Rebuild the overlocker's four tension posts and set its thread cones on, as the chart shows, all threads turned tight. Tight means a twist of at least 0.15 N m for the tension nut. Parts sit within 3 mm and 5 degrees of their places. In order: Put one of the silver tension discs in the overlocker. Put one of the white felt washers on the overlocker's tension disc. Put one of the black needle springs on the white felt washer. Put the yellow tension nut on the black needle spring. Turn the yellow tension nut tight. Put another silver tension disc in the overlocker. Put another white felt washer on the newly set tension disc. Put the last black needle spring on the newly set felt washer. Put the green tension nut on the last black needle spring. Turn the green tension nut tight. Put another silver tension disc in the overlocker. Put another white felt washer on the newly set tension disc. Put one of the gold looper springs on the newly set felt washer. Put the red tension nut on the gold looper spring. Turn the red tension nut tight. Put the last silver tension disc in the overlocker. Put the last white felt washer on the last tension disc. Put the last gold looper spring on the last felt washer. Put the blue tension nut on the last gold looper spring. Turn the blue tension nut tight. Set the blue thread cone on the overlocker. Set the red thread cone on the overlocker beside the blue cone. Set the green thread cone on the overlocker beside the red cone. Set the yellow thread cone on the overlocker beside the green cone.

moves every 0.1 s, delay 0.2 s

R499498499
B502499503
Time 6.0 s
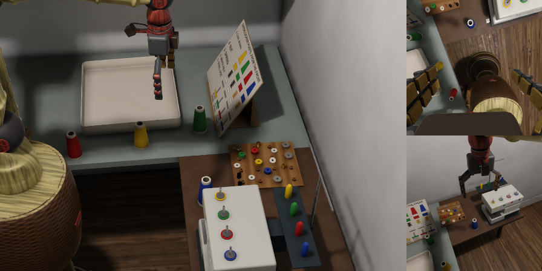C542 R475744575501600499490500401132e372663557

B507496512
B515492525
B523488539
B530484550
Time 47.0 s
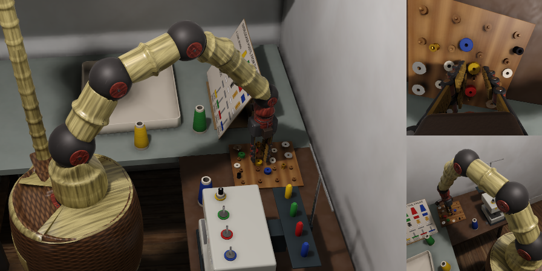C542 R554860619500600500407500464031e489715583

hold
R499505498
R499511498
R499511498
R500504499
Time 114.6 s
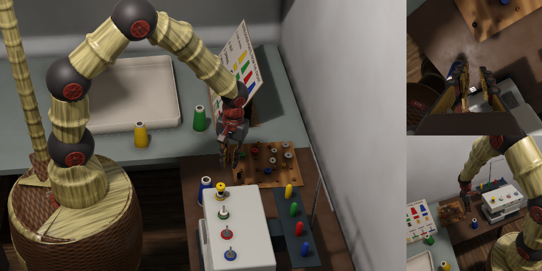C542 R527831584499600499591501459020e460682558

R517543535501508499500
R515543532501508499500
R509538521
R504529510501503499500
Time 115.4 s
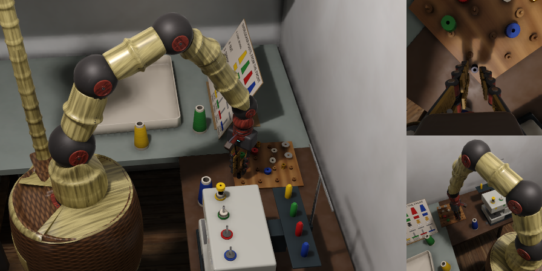C542 R536859603500600500584500446020e480705576

hold
hold
hold
R500499498
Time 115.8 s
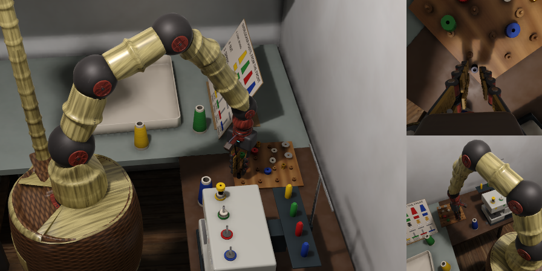C542 R536859603500600500584500446021e480705576

hold
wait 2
R500504498
R500510498
R499511498
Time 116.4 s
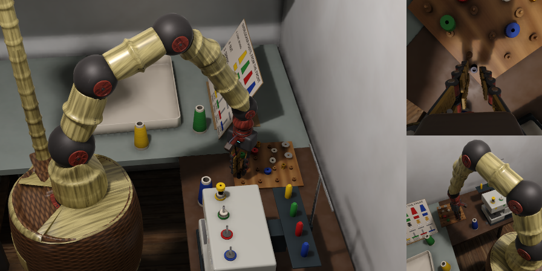C542 R536860603500600500584500446021e481705576

R499505499
R500500499
hold
R500499499500500500491
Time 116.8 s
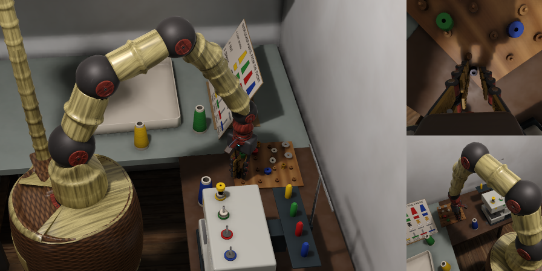C542 R536864603500600500584500446020e482708576

hold
hold
R499498499
hold
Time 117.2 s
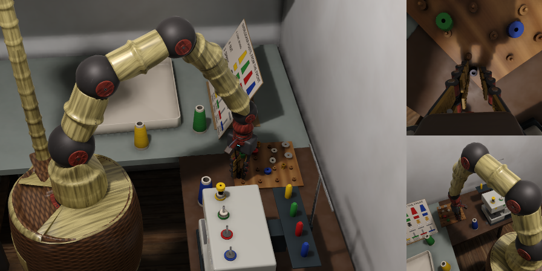C542 R536864603500600500584500446021e483708576

hold
hold
hold
R500485499
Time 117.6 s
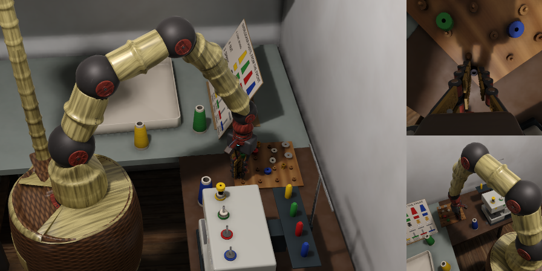C542 R536864603500600500584500446013e482708576

R500471498
R499456493
R495452484
R494451474500502500500
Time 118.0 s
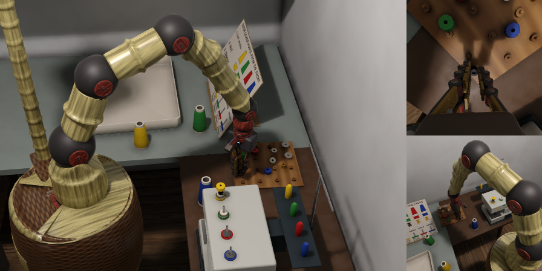C542 R536859603500600500584500446013e480704575

R493455465
R492457461500502501500
R492458461500503501500
R492458461
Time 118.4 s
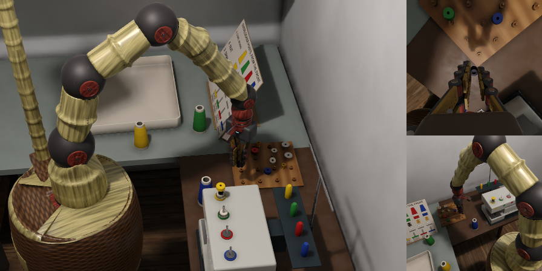C542 R534840594501600500583499444013e470691566

R492458461499502501500
R492457461499502501500
R492457461499503501500
R491458460499503500500
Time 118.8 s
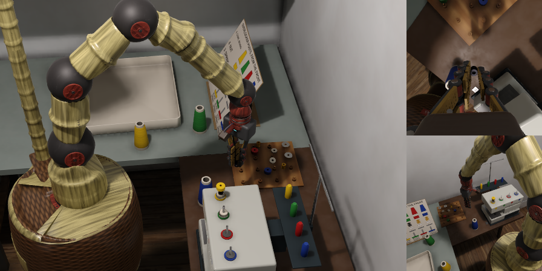C542 R531825580501600501581500442013e459681555

R492458460499502500500
R491460459500502501500
R491463457500503501500
R490471452
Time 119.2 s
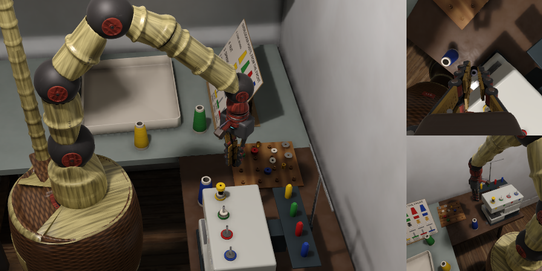C542 R528807562501600501579500439013e446673547

R489479448499502500500
R488489445499503501500
R489495445
R489501445499502501500
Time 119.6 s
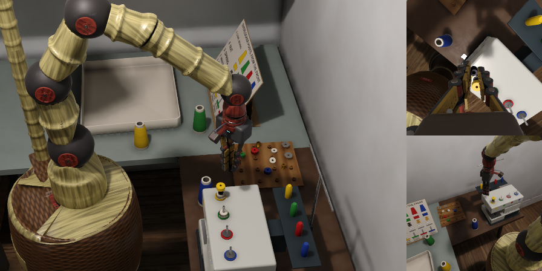C542 R524795544501600501577500436013e435669541

R489505450499502500500
R491513465499502500500
R495518483
R498514495
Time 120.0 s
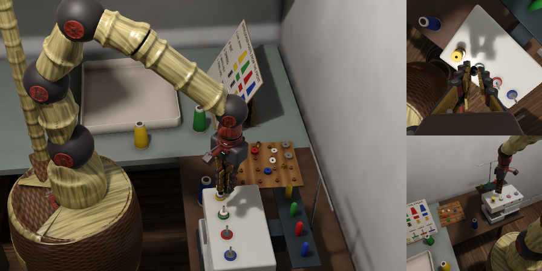C542 R520795522500600502575501434013e433668537

hold
hold
hold
hold
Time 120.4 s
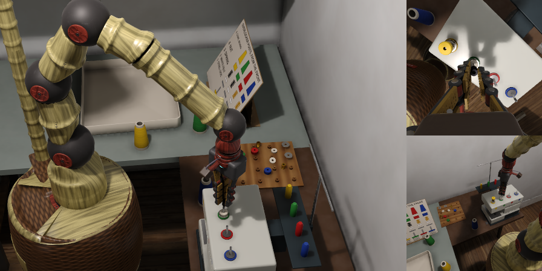C542 R519800517500600501574501433013e436670535

hold
hold
R498499501
hold
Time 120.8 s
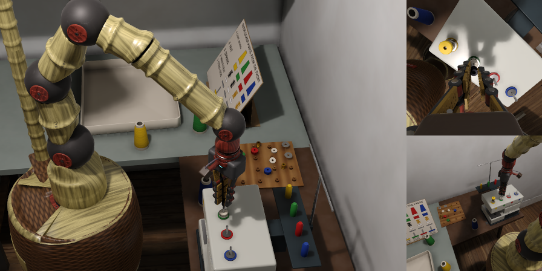C542 R519800517500600501574500433013e436670535

hold
hold
R499499501
R499501501
R499503501
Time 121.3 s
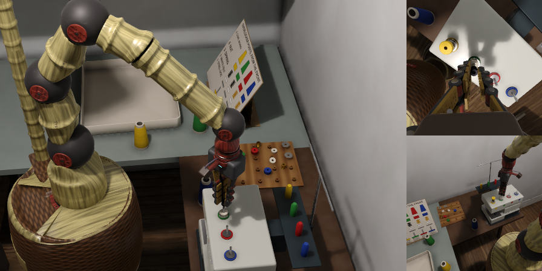C542 R518800518500600501574500433013e436670535

R498505500
R498507500
R499509500
R499511500
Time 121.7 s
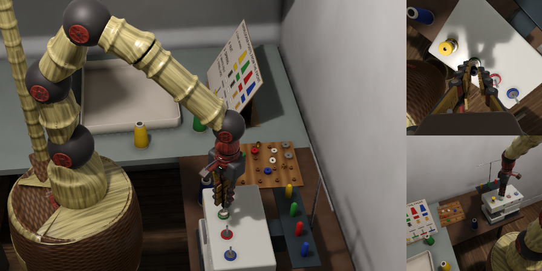C542 R518802518500600501574501433013e437670535

R499512500
R498509500
R498505500
hold
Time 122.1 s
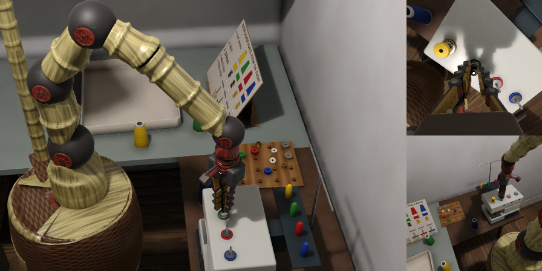C542 R519807518500600501574501433013e439671534

hold
hold
R499498501499500500508
hold
hold
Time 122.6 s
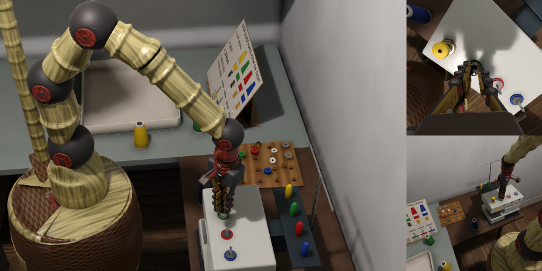C542 R518808518500600501574500433013e440672534

R499499500
hold
hold
hold
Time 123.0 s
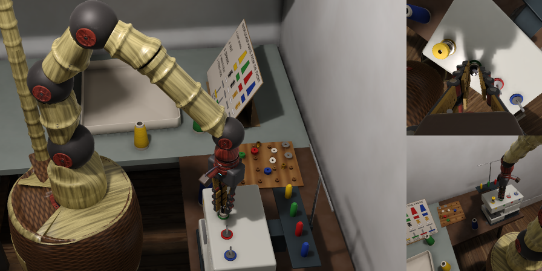C542 R518808518500600500574500433020e440672534

hold
R499484500
R500471502500500500510
R508464513500501499500
R517471526500502500500
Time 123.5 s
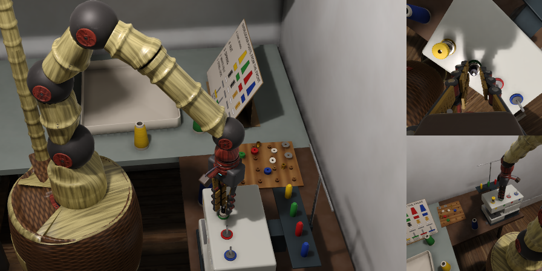C542 R518807518500600500574500433021e439671535

R527483539500502500500
R531497546501503501500
R529507551501503500500
R523511553501503500500
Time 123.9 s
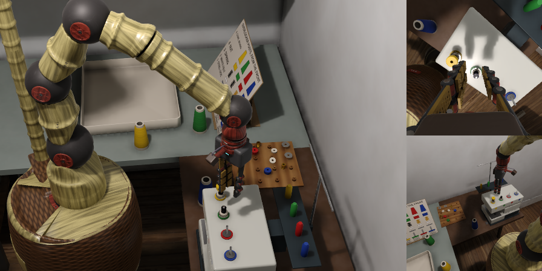C542 R525795527500600499573499431031e438670537

R516514554500503500500
R512516555501503499500
R510519556501503499500
R508520556
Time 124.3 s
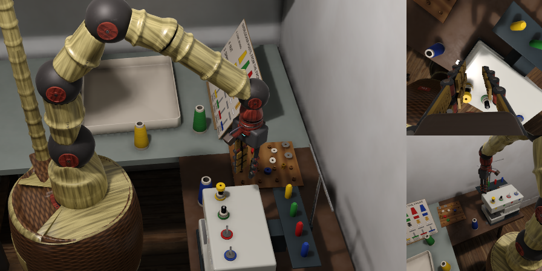C542 R536800548499600499570500428031e448673543

R506522555501502500500
R504522555501503500500
R502522555501503499500
R500522555501503499500
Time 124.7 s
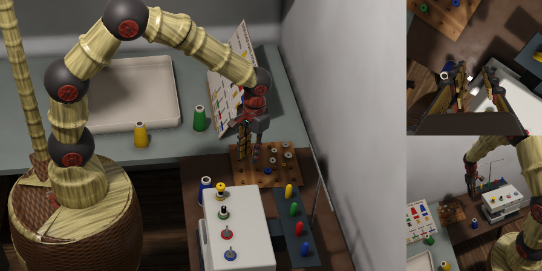C542 R539808571500600499567500426031e457677552

R499523554501503499500
R498523554501503500500
R498523555501503500500
R498523555501503500500
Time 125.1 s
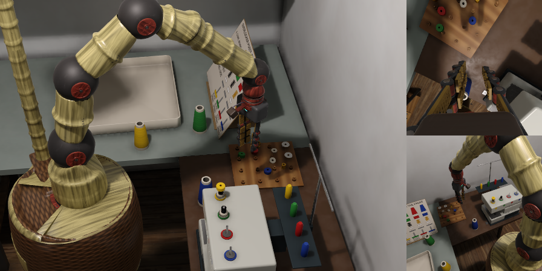C542 R540817593500600499564499423031e464683562

R497523554501503500500
R497524551501503499500
R497534540
R498545525
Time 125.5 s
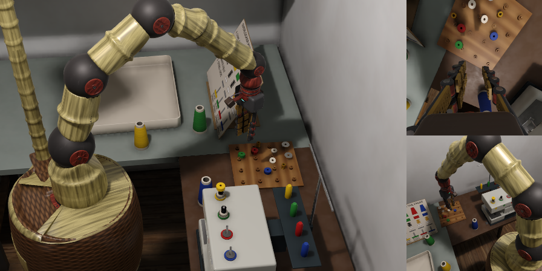C542 R540827616499600499561499421031e469691575

R498555510501501500500
R500556502
R499549497
R499536497
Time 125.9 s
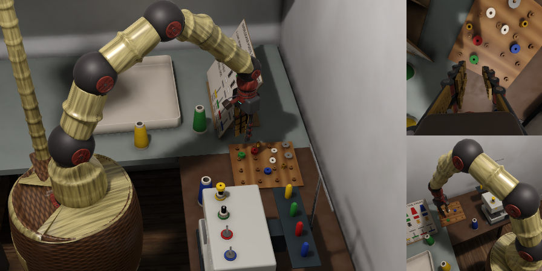C542 R539844629500600499559499419031e476703586

R499519498
hold
hold
hold
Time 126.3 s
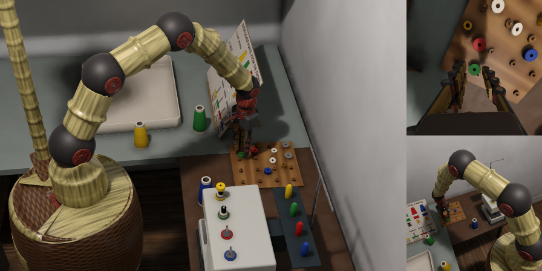C542 R539860629500600499559500419031e481712589

hold
hold
hold
R500498497
hold
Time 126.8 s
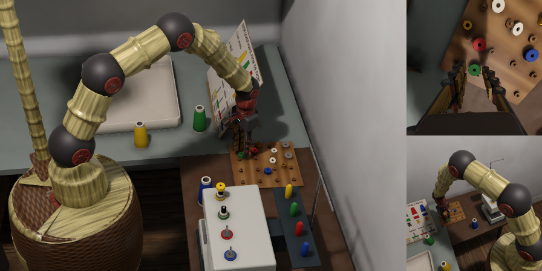C542 R539860629500600500559500419031e481712589

hold
hold
R498499498
R498501497
R498506497
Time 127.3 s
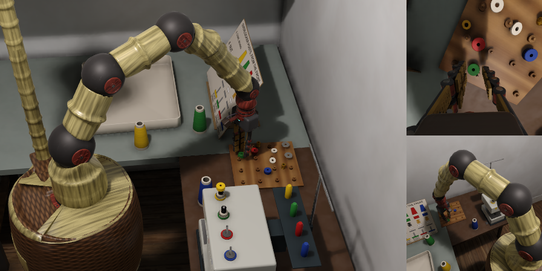C542 R539860628500600500559500419031e481712589

R499509498
R499508499
hold
hold
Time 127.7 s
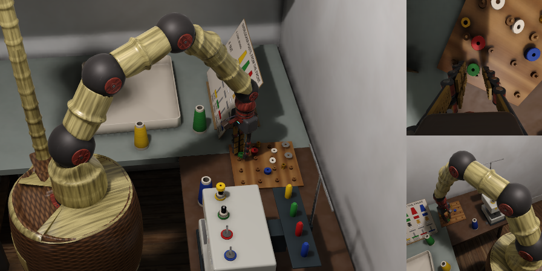C542 R539863628500600500559500419031e482713589

R500498499501500500491
hold
hold
hold
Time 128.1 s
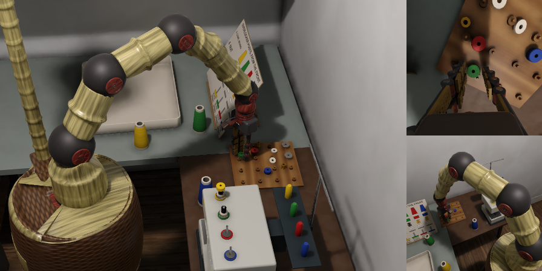C542 R539864628500600500559500419031e482714589

hold
hold
hold
R500498500500500500497
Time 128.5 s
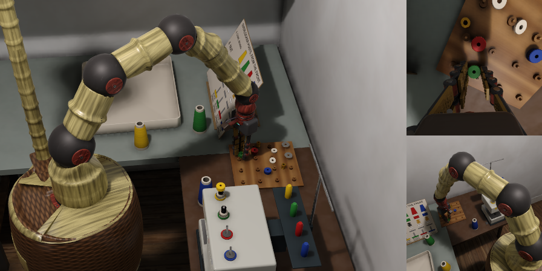C542 R539864628500600500559500419025e482714589

R500498501
R501498501
R501498501500500500507
hold
R500498500
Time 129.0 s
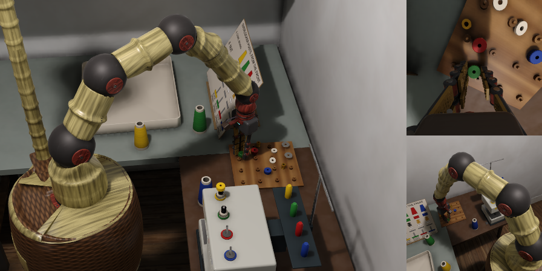C542 R539864628500600500559500419025e483714590

hold
hold
hold
hold
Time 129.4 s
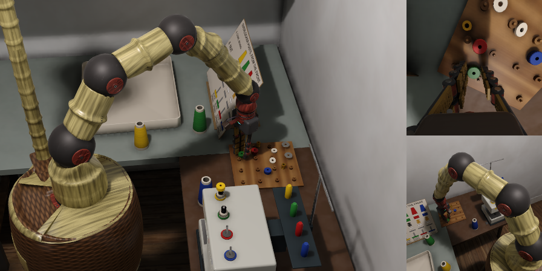C542 R540864629500600500559500419030e483715590

hold
R499499498500500500490
R499500498
hold
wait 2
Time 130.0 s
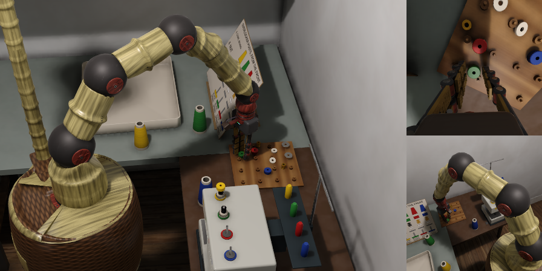C542 R539864629500600500559500419031e483715590

hold
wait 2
R500484499
R500468499
R500450500
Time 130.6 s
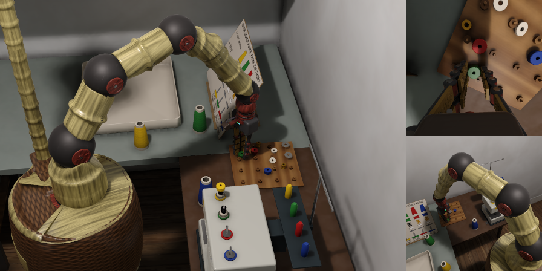C542 R539864629500600500559500419025e483715590

R498444498
R499440497500498500500
R499442492500496500500
R496452477500488501500
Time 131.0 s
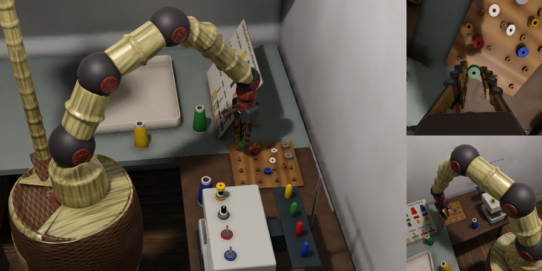C542 R539848629500600500559500419025e477704586

R493463460500479501500
R490471449500473501500
R490473446500471500500
R489474446500471500500
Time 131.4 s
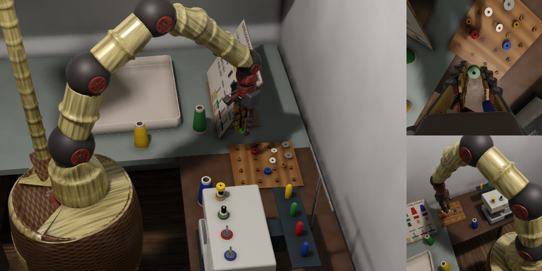C542 R538829620500600500571500430025e469692577

R489475446499471500500
R489475446499471500500
R490475446499471500500
R490474446500471501500
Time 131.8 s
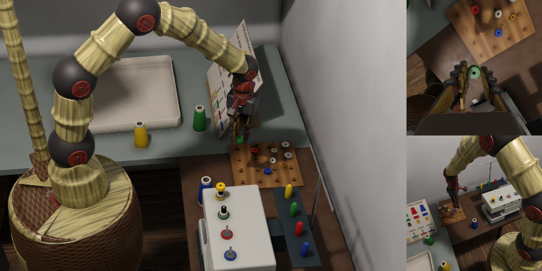C542 R534818599501600501593500463025e460682564

R489474446499471501500
R489475446499471500500
R489475447499471500500
R490475446499471500500
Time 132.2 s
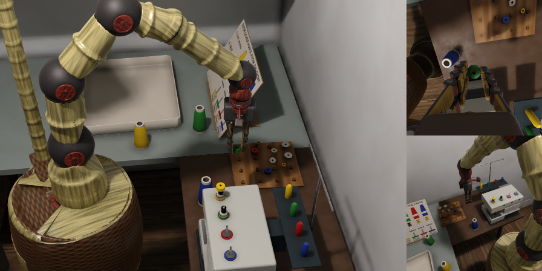C542 R530808578500600501600500502025e450675553

R490475446499471500500
R489479445499471500500
R489483444500470500500
R488490442499470501500
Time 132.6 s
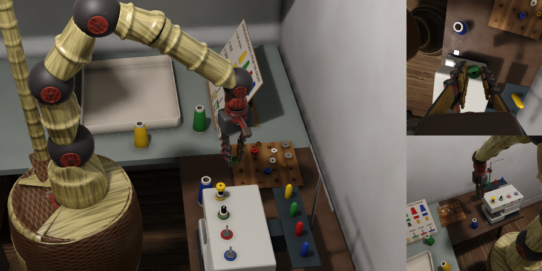C542 R526799556501600501591499542025e439670544

R489495442499471500500
R489500443499471500500
R489503447499473500500
R492511463499481500500
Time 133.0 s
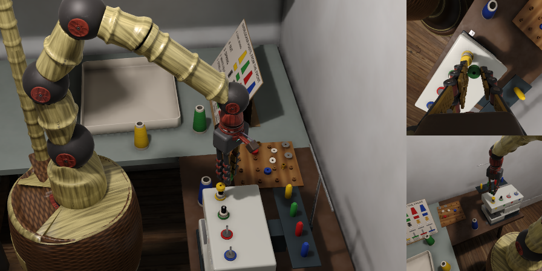C542 R521794534500600501567499574025e433669539

R495517481499489500500
R498514494
R499506499
hold
